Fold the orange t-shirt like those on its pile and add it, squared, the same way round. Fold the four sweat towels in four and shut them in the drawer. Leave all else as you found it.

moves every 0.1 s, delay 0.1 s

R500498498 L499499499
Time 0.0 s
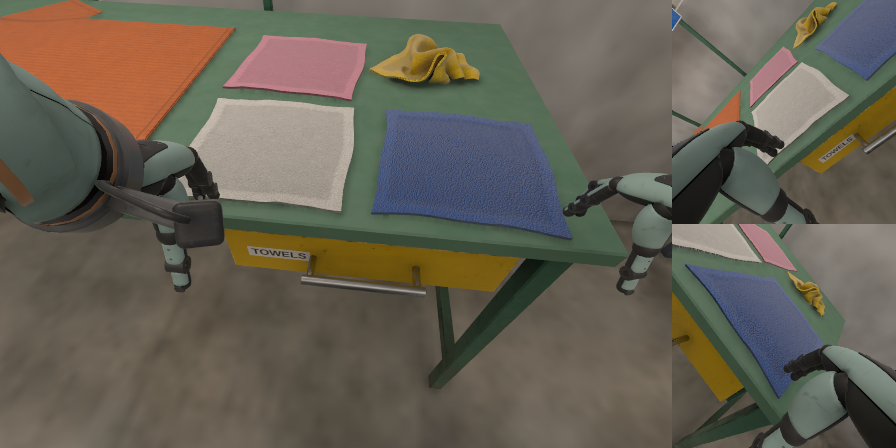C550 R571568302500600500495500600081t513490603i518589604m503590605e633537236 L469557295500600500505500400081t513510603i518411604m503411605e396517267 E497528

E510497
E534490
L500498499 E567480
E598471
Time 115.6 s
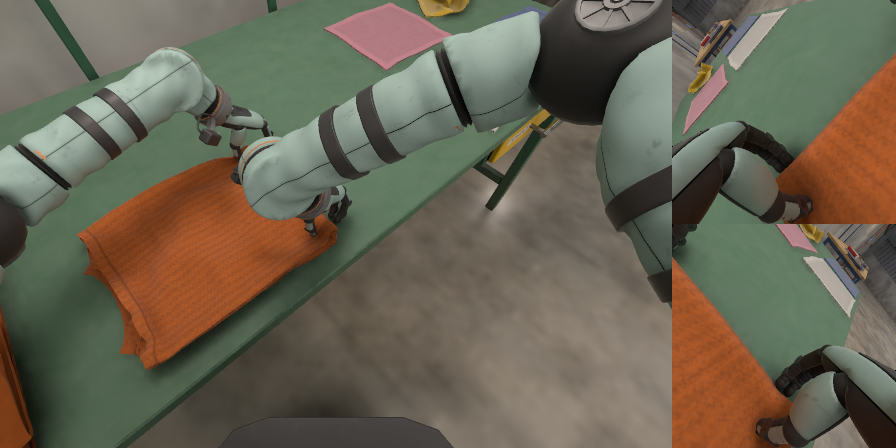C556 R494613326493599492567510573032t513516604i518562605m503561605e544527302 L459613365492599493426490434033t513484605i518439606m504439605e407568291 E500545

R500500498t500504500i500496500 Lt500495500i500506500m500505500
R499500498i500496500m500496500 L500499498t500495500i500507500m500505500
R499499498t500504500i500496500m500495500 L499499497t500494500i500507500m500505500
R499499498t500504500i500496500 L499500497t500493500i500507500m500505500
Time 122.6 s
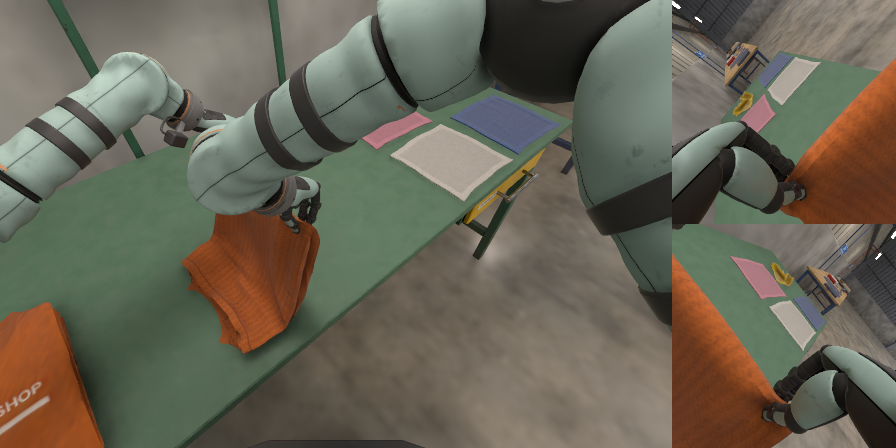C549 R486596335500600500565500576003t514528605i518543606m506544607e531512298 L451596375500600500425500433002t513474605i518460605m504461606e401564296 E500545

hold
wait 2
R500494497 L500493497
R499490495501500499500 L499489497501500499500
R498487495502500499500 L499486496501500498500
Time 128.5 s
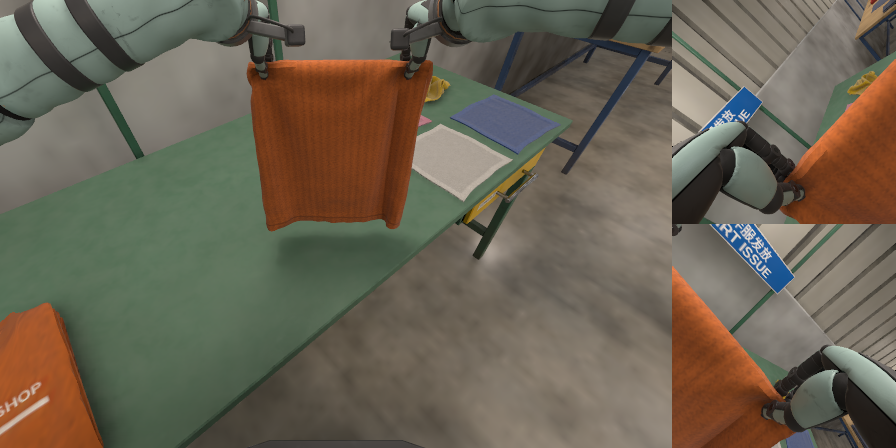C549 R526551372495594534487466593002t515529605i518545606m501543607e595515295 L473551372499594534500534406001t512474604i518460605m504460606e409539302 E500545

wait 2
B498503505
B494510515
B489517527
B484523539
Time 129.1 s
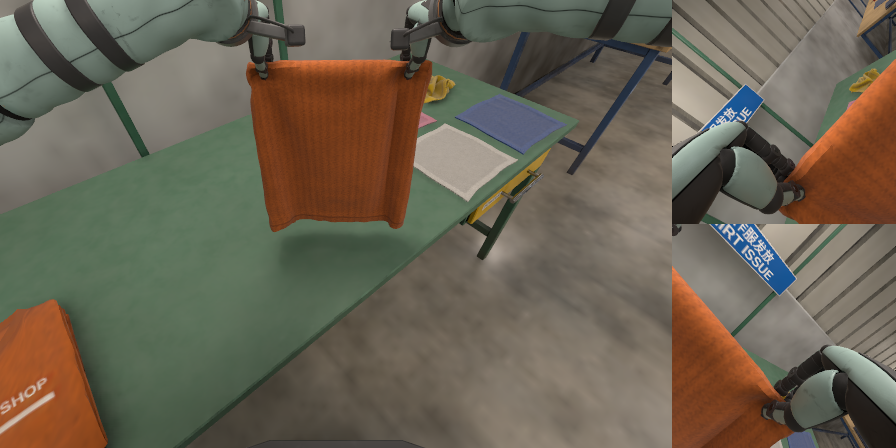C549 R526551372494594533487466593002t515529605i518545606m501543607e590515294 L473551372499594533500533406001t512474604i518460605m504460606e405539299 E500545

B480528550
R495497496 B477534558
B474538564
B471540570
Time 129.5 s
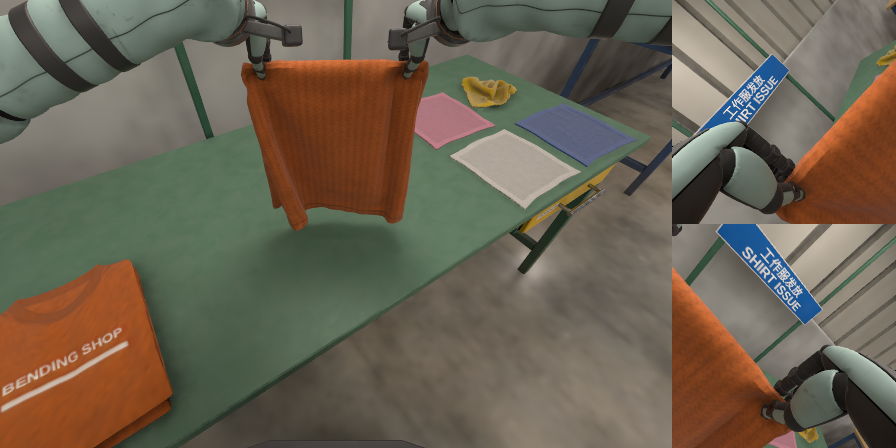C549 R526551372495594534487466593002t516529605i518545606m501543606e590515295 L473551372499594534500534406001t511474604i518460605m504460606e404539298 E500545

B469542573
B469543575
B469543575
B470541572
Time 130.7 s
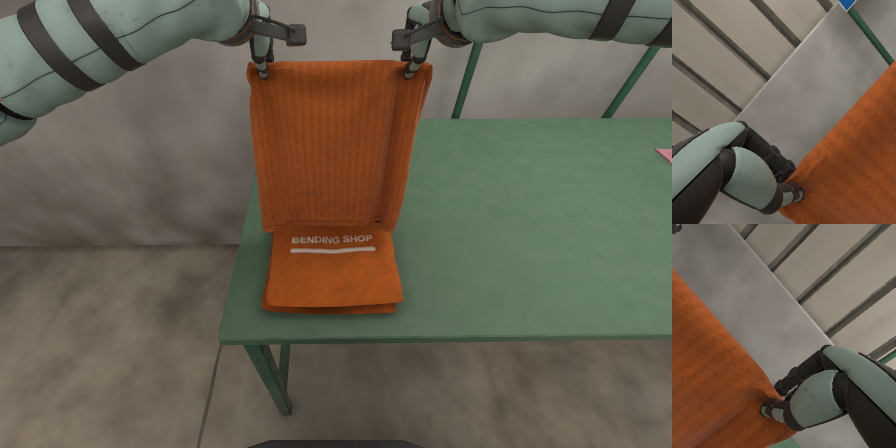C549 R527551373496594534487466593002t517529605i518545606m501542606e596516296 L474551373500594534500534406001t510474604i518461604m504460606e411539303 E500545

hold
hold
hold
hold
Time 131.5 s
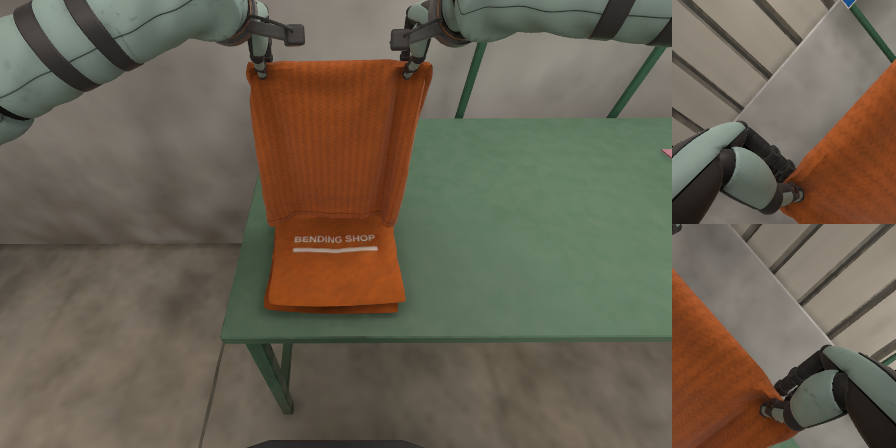C549 R526551372495594534487466593002t517529605i518545606m501542606e595516295 L473551372500594534500534406001t510474604i518461604m504460606e410539303 E500545

hold
hold
hold
hold
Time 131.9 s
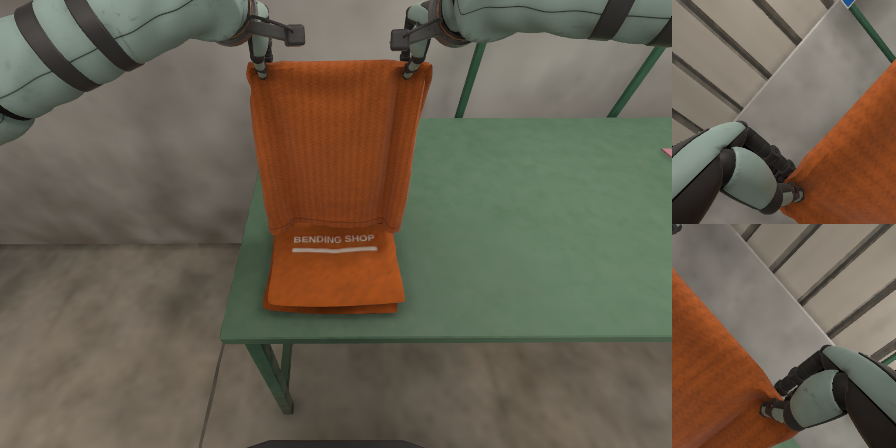C549 R526551372495594534487466593002t517529605i518545606m501542606e594515295 L473551372499594534500534406001t510474604i518461604m504460606e409539302 E500545

hold
hold
hold
hold
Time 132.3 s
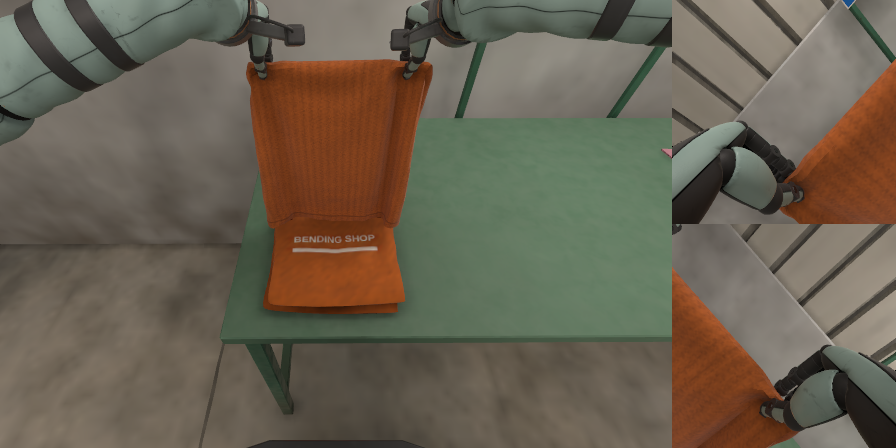C549 R526551372495594534487466593002t517529605i518545606m501542606e594515295 L473551372499594534500534406001t510474604i518461604m504460606e409539303 E500545

hold
hold
hold
hold
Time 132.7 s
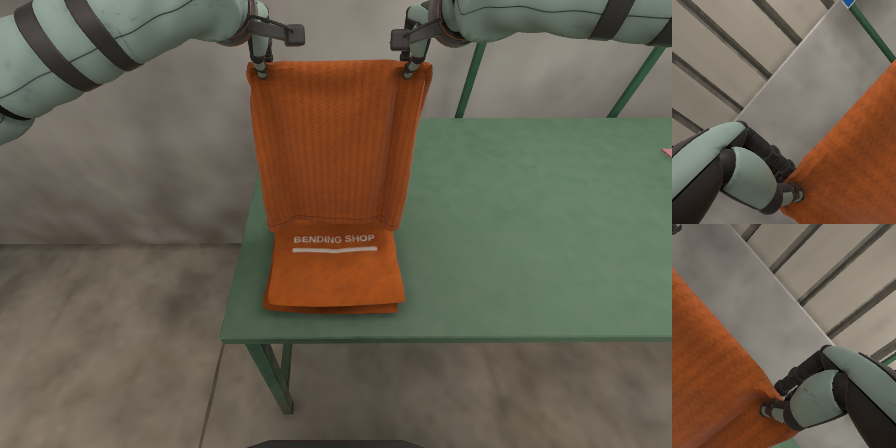C549 R526551372495594534487466593002t517529605i518545606m501542606e595515295 L473551372499594534500534406001t510474604i518461604m504460606e409539303 E500545

hold
hold
hold
hold
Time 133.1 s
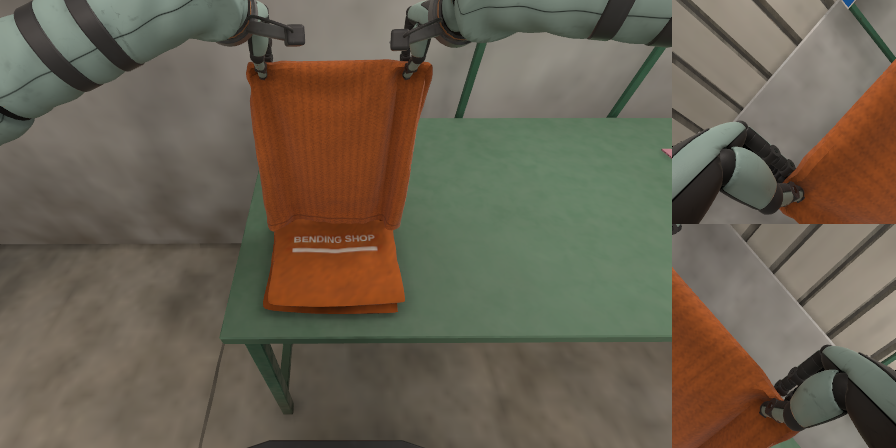C549 R526551372495594534487466593002t517529605i518545606m501542606e595515295 L473551372499594534500534406001t510474604i518461604m504460606e409539302 E500545

hold
hold
hold
hold
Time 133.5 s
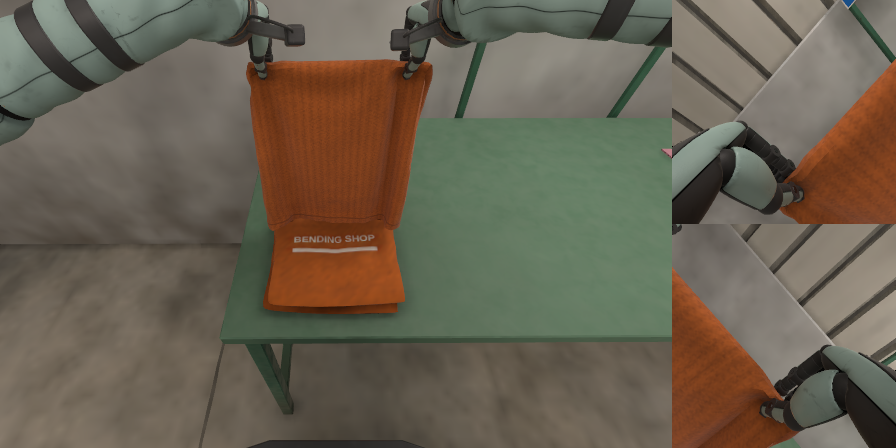C549 R526551372495594534487466593002t517529605i518545606m501542606e595515295 L473551372499594534500534406001t510474604i518461605m504460606e409539303 E500545

hold
hold
R499498502 L499498502
R499498507501500500500 L499498506501500500500
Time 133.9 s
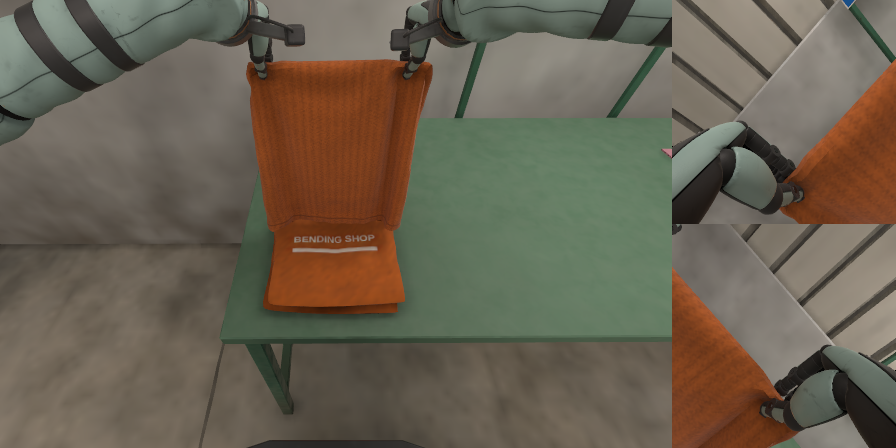C549 R526551373495594534487466593002t517529605i518545606m501542606e594516295 L473551373499594534500534406001t510474604i518461605m504460606e410539303 E500545

R499499510 L499499509
R499498511502500500500 L498499511502499500500
R499498512 L498498512
R499498514502500501500 L499498513502500500500
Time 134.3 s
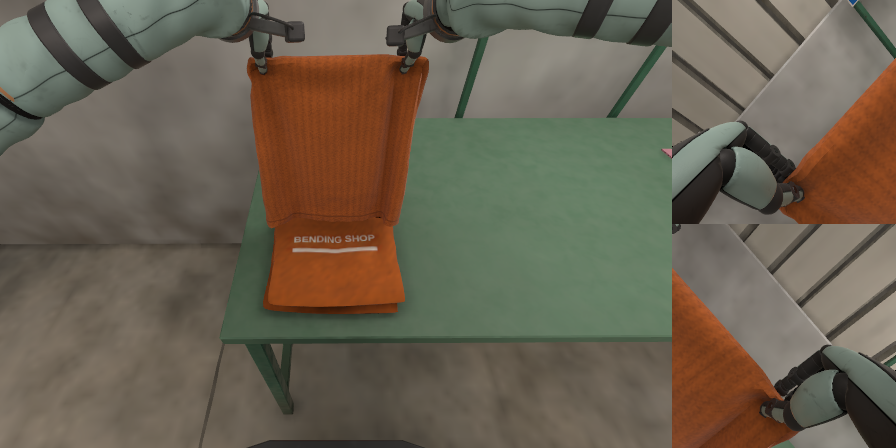C549 R525551379495593535487464592002t517529605i518545606m501542606e592517297 L472551378499594535501535406001t510474604i518461605m504460606e411540303 E500545

R499498516502501501500 L499498514502500500500
R499498517502501500500 L498498516502500500500
R498498519502500500500 L498498518503499499500
R498498521503500501500 L498498519503499499500
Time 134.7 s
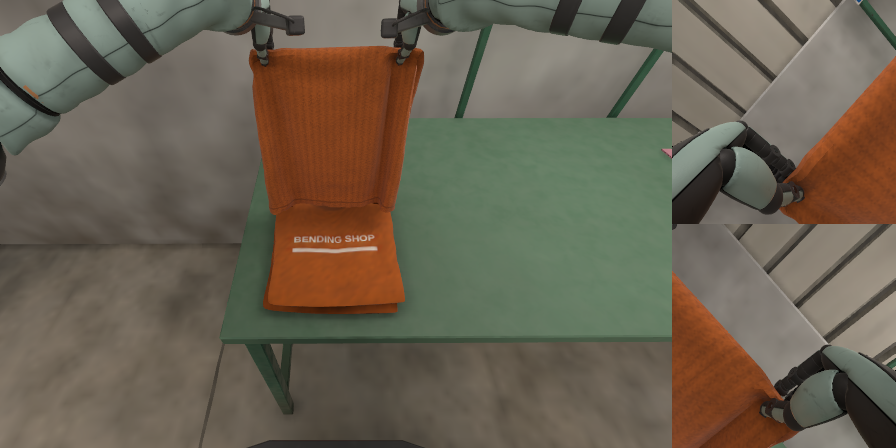C549 R525551387495593537487462592002t517529605i518545606m501542606e587520300 L472551386499592538502538408001t510474604i518461605m504460606e415541305 E500545

R499498522503500500500 L499499521503500500500
R499498523503500500500 L499499523503500500500
R499498523503501501500 L499498523503499500500
R500499523504501501500 L498498522504499500500
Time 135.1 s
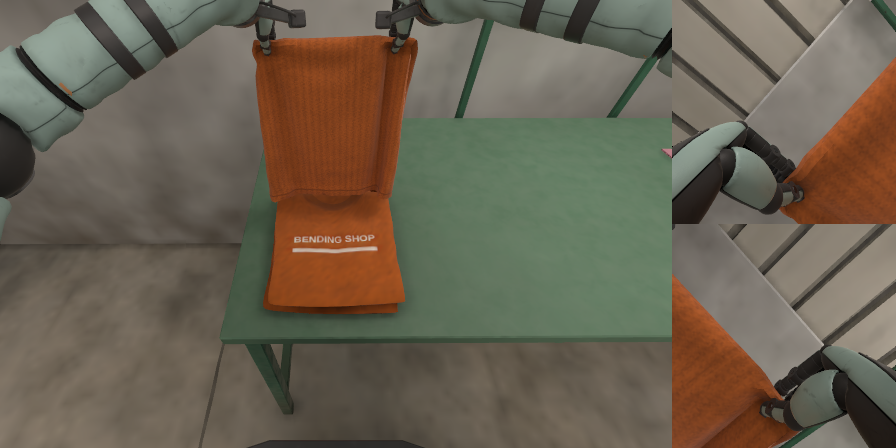C549 R524551398494591541488459590002t517530605i518545606m501542606e580523304 L471551397499591541502541409001t510474604i518461605m504460606e421542307 E500545

R500499522504500500500 L499499521504500500500
R499499521504500500500 L499499521503500500500
R499499519 L499499519503500500500
R500500517503500500500 L500500517504500500500
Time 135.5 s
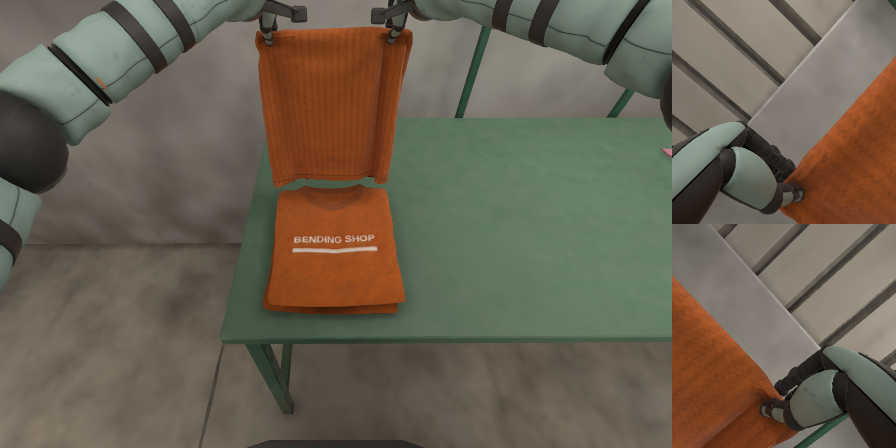C549 R524551409494589545488455589002t517530605i518545606m501542606e572528307 L471551407499589545502545411001t510474604i518461605m504460606e428541308 E500545

R501500515503500500500 L500499516
R501500514503500501500 L500499514503500500500
R500500512i497476488 L500500512
R500500510502500500500 L501500510502500500500
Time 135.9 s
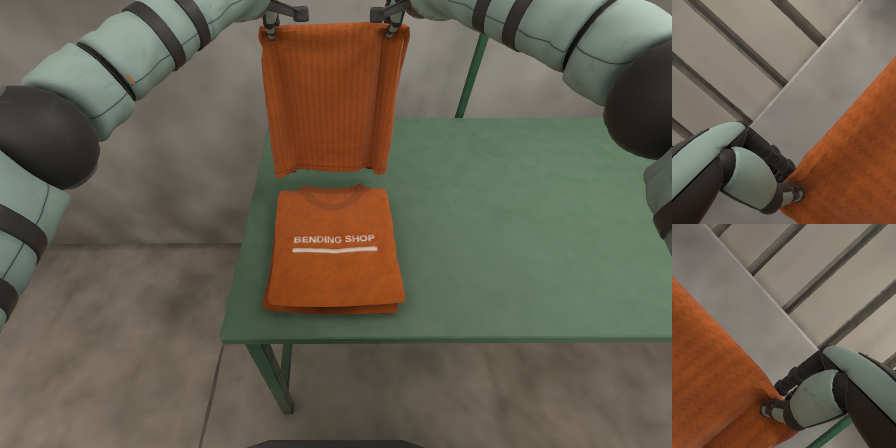C549 R524552416493588547489452587002t517530605i518545606m501542606e564531309 L471552415499588548502548412001t510474604i518461605m504460606e435541309 E500545

R500499508502500500500 L501499508502500500500
R500499506502500500500 L500499506502500500500
R500499502 L499499502
hold
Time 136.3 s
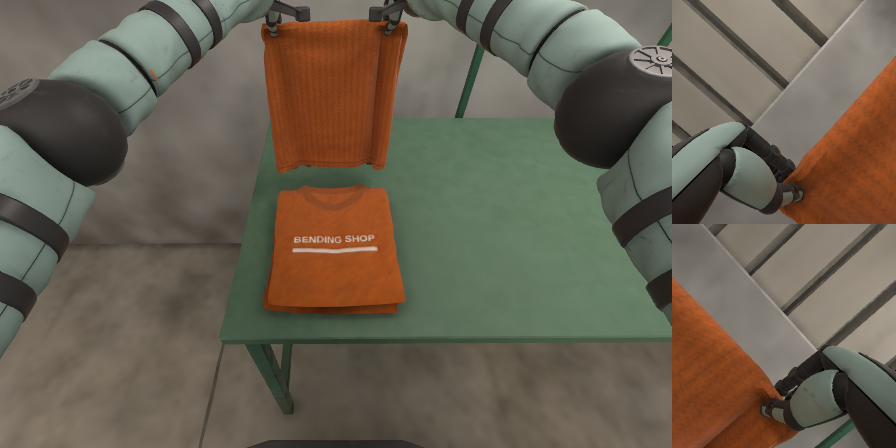C549 R524553420493587549488451586002t517530605i518546606m501542606e557534310 L471553419499587550502550413001t510474604i518461605m504460607e441540309 E500545

R500498496501501500500
hold
hold
hold
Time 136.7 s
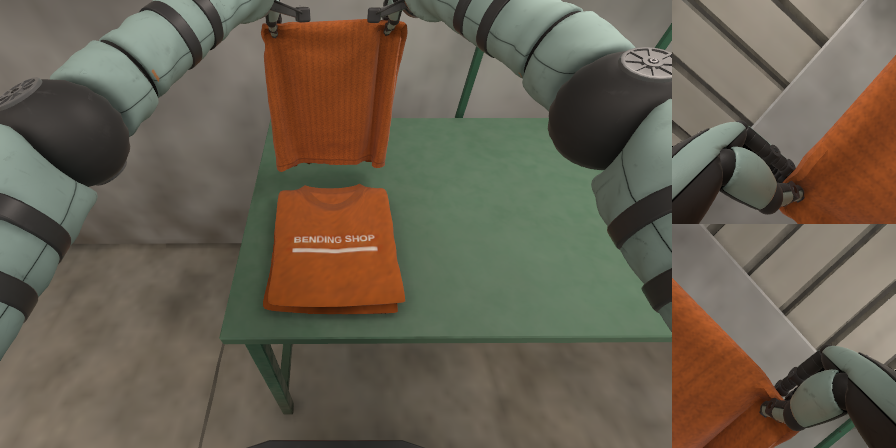C549 R524552420494587550489450586002t517530605i518546606m501542606e557534310 L471553419499587550502550413001t510474604i518461605m504460607e441540310 E500545

hold
R501499495
R501499494 L499498495
R501498494
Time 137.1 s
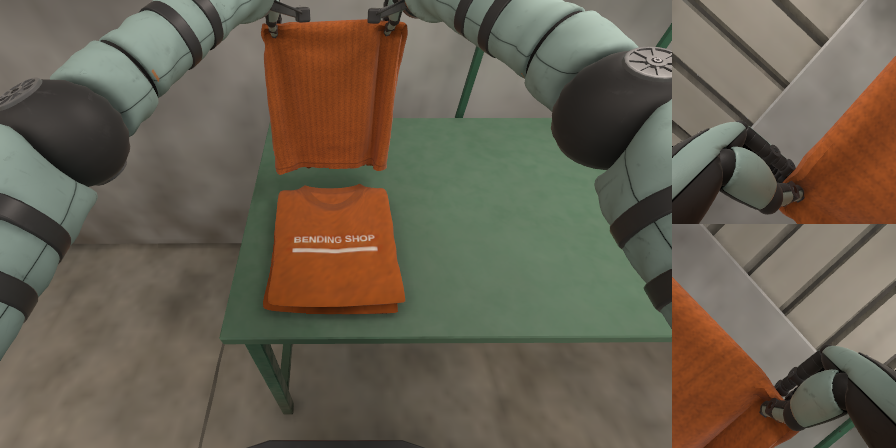C549 R524553420494587550489450586002t517530605i518546606m501542606e558534310 L471553418499587550502550413001t510474604i518461604m504460607e440540309 E500545

hold
hold
hold
R500502496 L500502497
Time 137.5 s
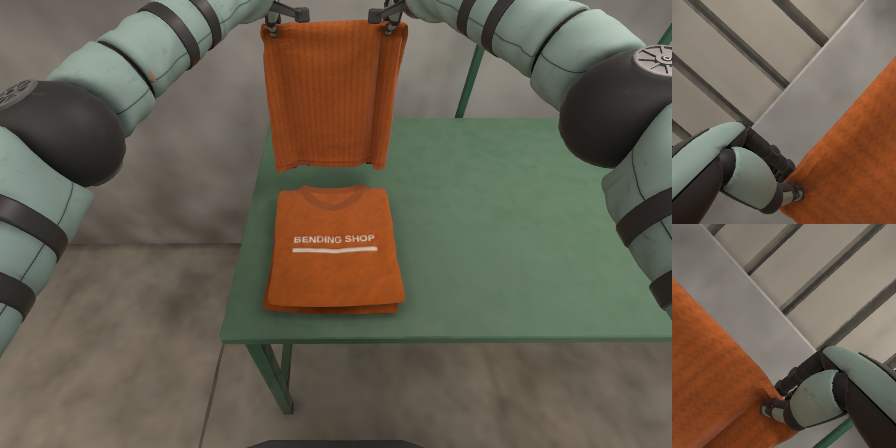C549 R524553420494587550489450586002t517530605i518546606m501542606e559533310 L471553418499587550502550413001t510474604i518461604m504460607e440540310 E500545

R500506496 L500506496
R501509495 L500509495
R501511493 L500511494
R501512491e510502500 L500511492
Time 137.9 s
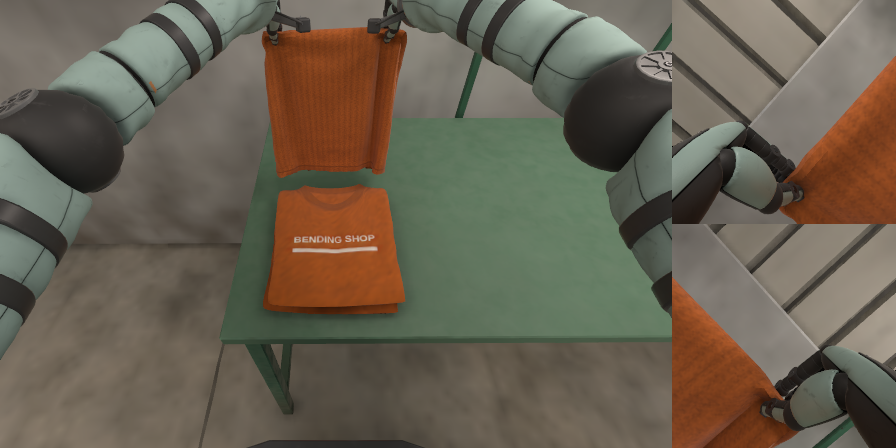C549 R524557419494587550489450586002t517530605i518546606m501542606e562535310 L471557417499587550502550413001t510474604i518461604m504460607e438543310 E500545

R500512488e512498499 L499512489
R500512484e516500498 L500512485e484509499
R500512482e518502498 L499512482e482509498
R501511481 L499512481e483510498
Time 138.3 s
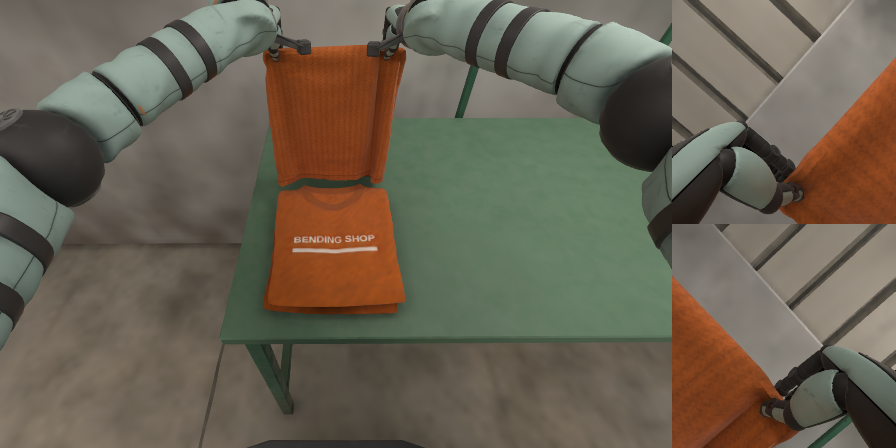C549 R524563414494586550489450586002t517530605i518546606m501542606e570534309 L471563412499586550502550414001t510474604i518461604m504460607e429547309 E500545

R501511481 L500511482
R500511481 L500511482
R500510481 L500510481
R500509481 L500509481
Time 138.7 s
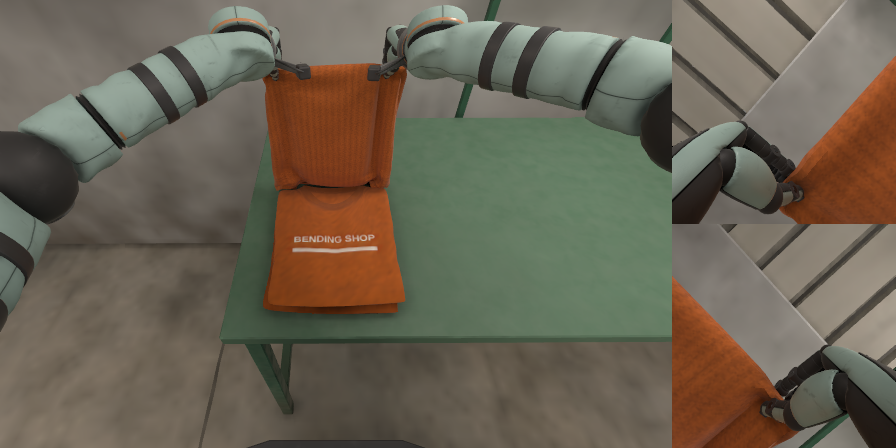C549 R524569406494586550489450586002t517530605i518546606m501542606e578535307 L471569405499586550502550414001t510474604i518461604m504460607e421552307 E500545

R501509480 L500509481
R501510481 L500510481
R500511482 L501511481500500500500
R500511482501500500500 L500512482501500500500
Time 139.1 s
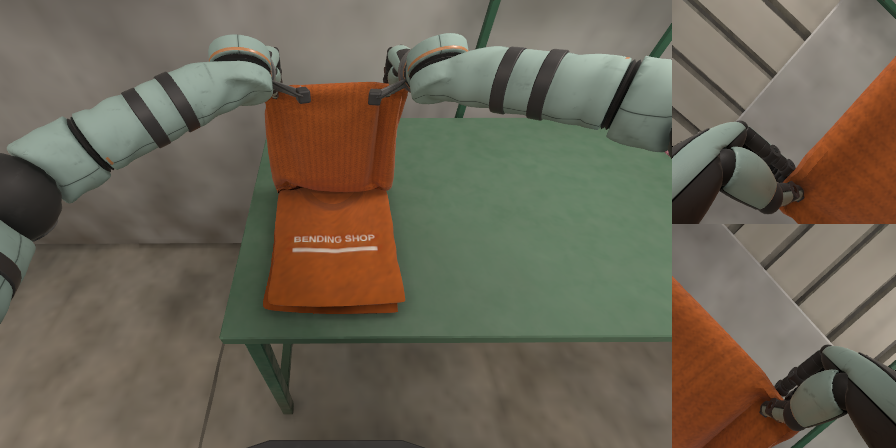C549 R524574398494586550489450586002t517530605i518546606m501542606e585537306 L471574397499586550502550414001t510474604i518461604m504460607e416557305 E500545

R500512482 L500511482
R500512482e508505497 L500511483
R500512483501500500500e507505497 L500512483501500500500
R500511484 L500511484
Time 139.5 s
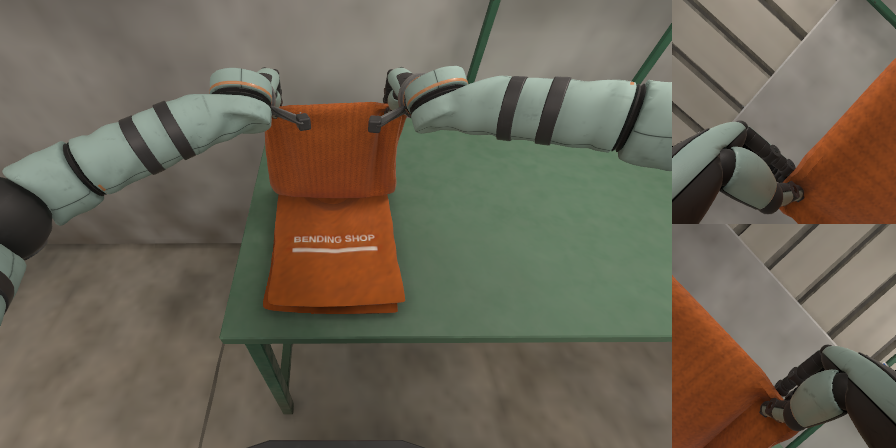C549 R524580391494585552489448585002t517530605i518546606m501542606e589540304 L471580390499585552502552415001t510474604i518461604m504460607e412562302 E500545

R500510485 L500510485
R500509487 L500509487e495505497
R500507489501500501500 L500508489501500500500
R500506491 L500506491
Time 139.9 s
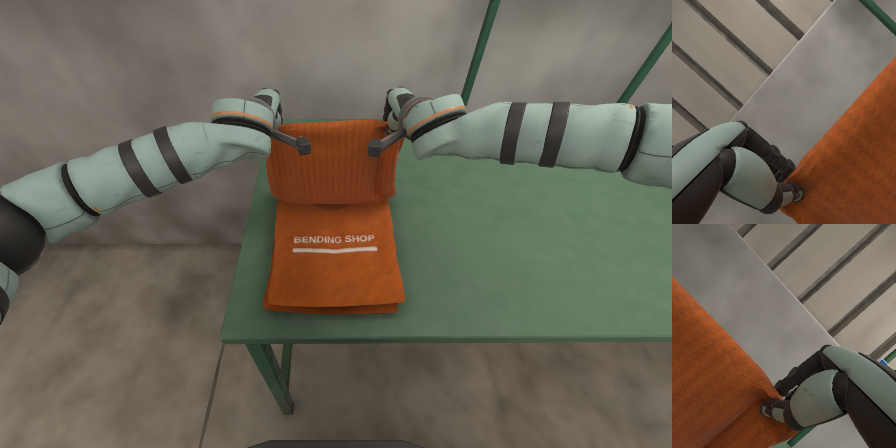C549 R524585386493585552489447584002t517530605i518546606m501542606e592543303 L471585384499585553502553415001t510474604i518461604m504460607e409565301 E500545

R500504493 L500504493
R500502495 L500501495
hold
hold
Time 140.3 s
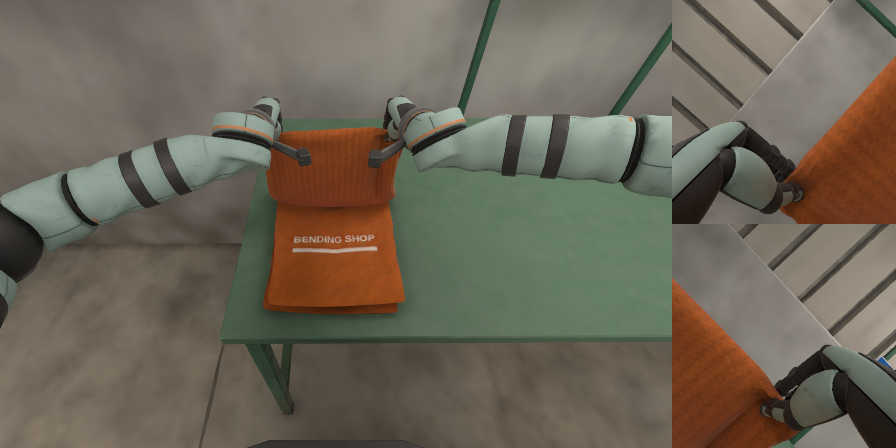C549 R524586384493585552490447584002t517530605i518546607m501542606e593545303 L471586383499585553502553415001t510474604i518461604m504460607e408566300 E500545

hold
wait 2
R500498500 L500499500
R500498501
L500498499
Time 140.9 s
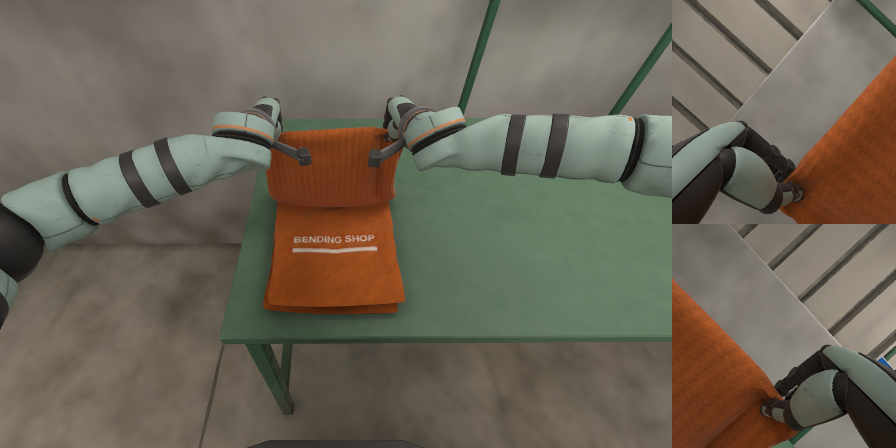C549 R524586385493585552490447584002t517530605i518546607m501542606e592545303 L471587383499585553502553415001t510474604i518461604m504460607e409566300 E500545

hold
L500498499
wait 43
R500501496 L500501495
R500504492501500500500 L500503492501500500500
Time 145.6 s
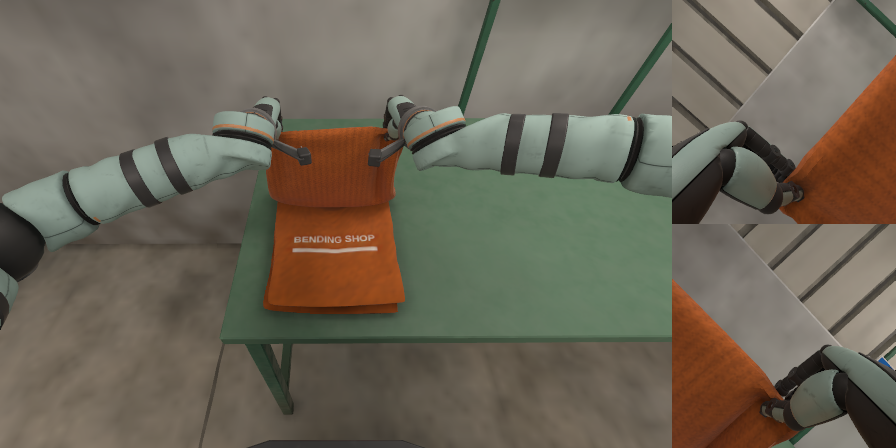C549 R524587385493585552490447584002t517530605i518546607m501542606e592545303 L471587383499585553502553415001t510474604i518461604m504460607e408567300 E500545

R500505490 L500505490
R500506489501500500500 L500507489
R500509487 L500509487501500500500
R500511486501500500500 L500510486
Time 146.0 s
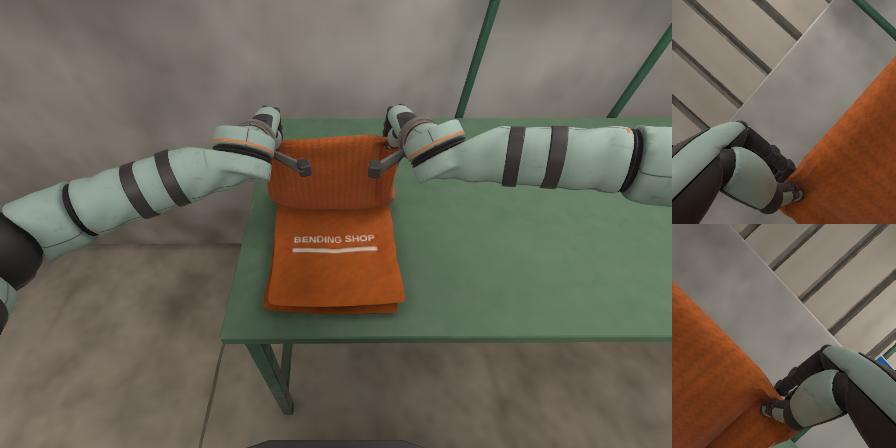C549 R524590381493584553489446584002t517530605i518546607m501542606e594548302 L471590379499584554502554416001t510474604i518461604m504460607e407570298 E500545

R500512484e504507498 L500512484501500500500e496508495
R500513483501500500500 L500513483
R500514482 L500514482501500500500
R500514482501500500500 L500514482
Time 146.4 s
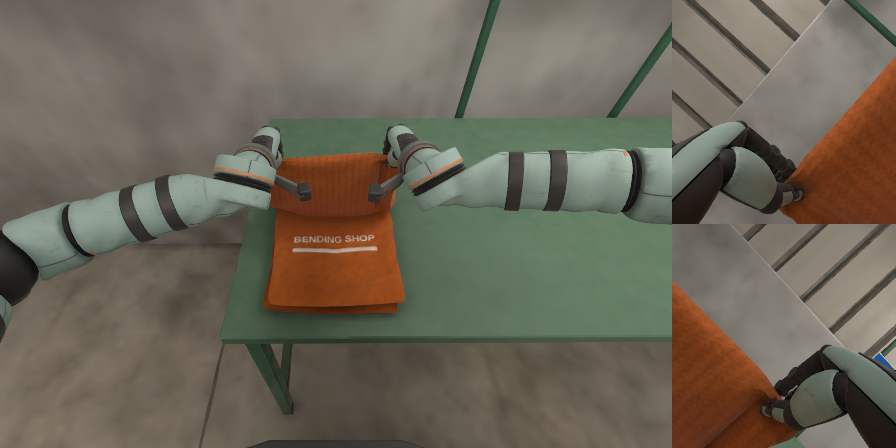C549 R525596374493583555489445583002t517530605i518546607m501542606e596552301 L471596372499584555502555416001t510474604i518461604m504460607e404575295 E500545

R501515482502500500500 L500515482501499500500
R501515482 L500515482502499500500
R500515482501500500500 L500515482502500500500e497511493
R500515483501500500500e502512497 L500515483e497509493
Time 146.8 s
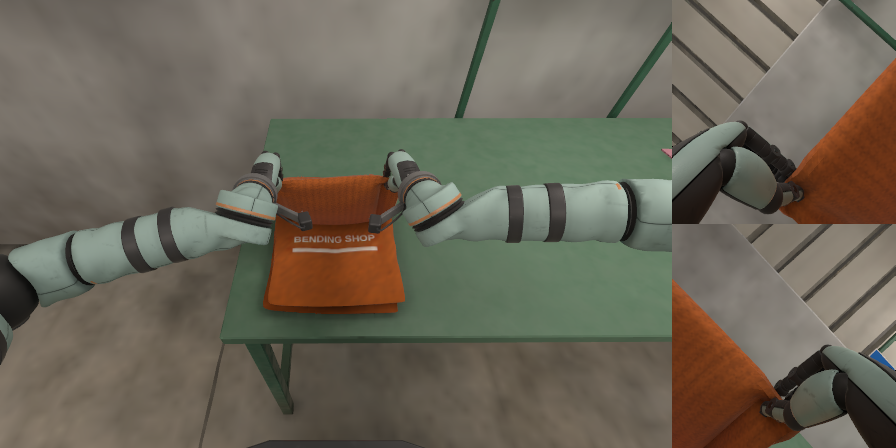C549 R525603366493582556490443582001t517530605i518546607m501542606e598559299 L472603365499582557502557418001t510474604i518461604m504460607e403581291 E500545

R500516483502500500500e501512497 L500516483501500501500e498511492
R500515483 L500516482502500500500
R500516483502500500500 L500516483502500500500
R500517483502500501500 L501516484502500500500
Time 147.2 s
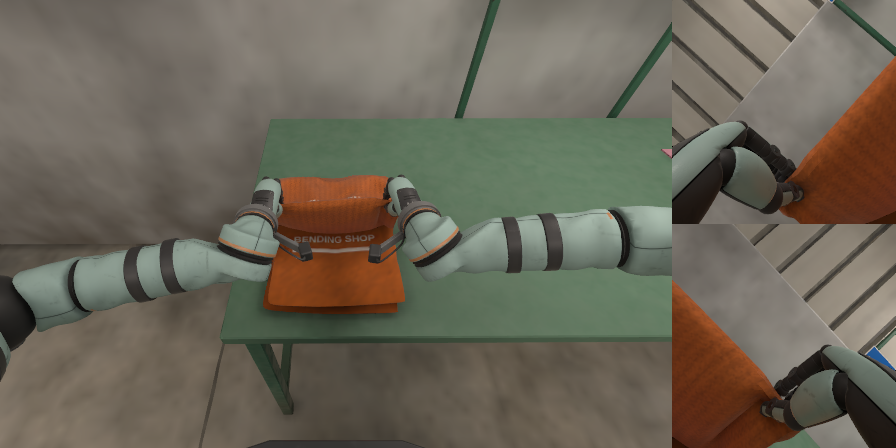C549 R525611359493581558490441580001t517530605i518546607m501542606e599565297 L472611358499581559502559419001t510474604i518461604m504460607e402586287 E500545

R500517484502500501500 L500517484502500500500
R500516484502500500500 L500517484502500500500
R500516483502500500500e499514495 L500516483502500500500e499509492
R500516483502500500500e499513495 L500516483502500500500
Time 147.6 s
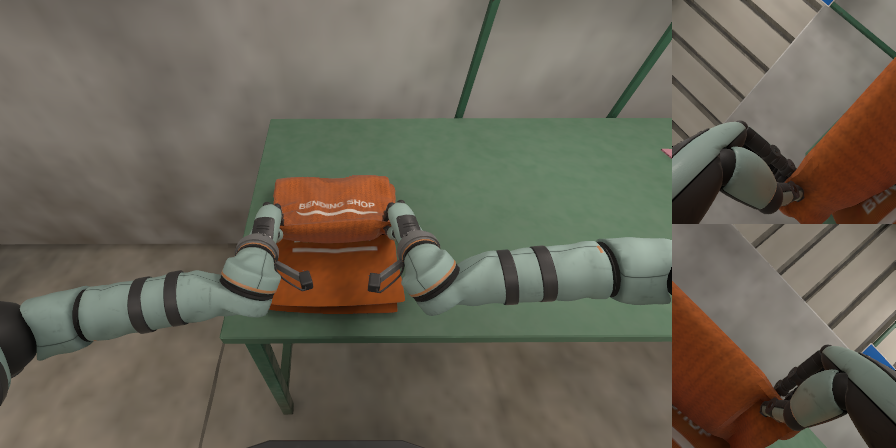C549 R525619352492579561490439578001t517530605i518546607m501542606e600573294 L472619351499579561502561421001t510474604i518461604m504460607e401592282 E500545

R500515483502500500500e499515494 L500515483502500500500
R500514483503500500500e500516493 L500514483502500500500
R500513484503500500500e500514493 L500513484502500500500
R500511485502500500500 L500511485503500500500
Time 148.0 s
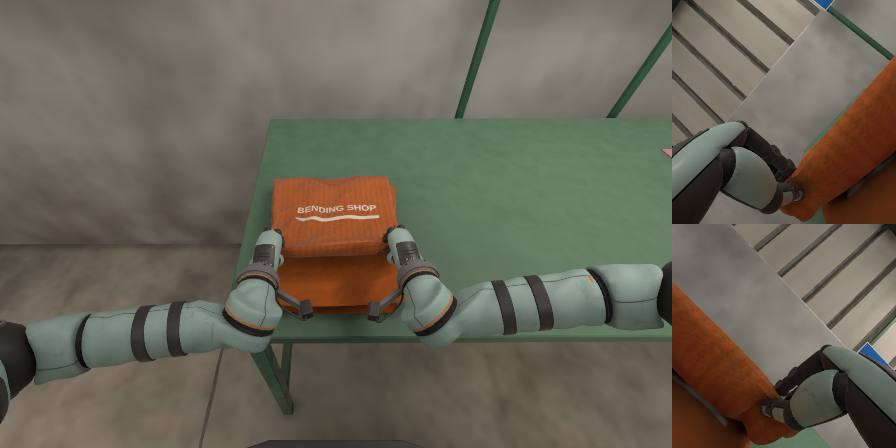C549 R525626345492577563490436576001t517530605i518546607m501542606e600580291 L472626344498577564502564423001t510474604i518461604m504460607e401596278 E500545

R500509486502500501500 L500509486
R500508488502500501500 L500508488502500500500
R500506490502500500500 L500506490
R500504492 L500505492501500500500
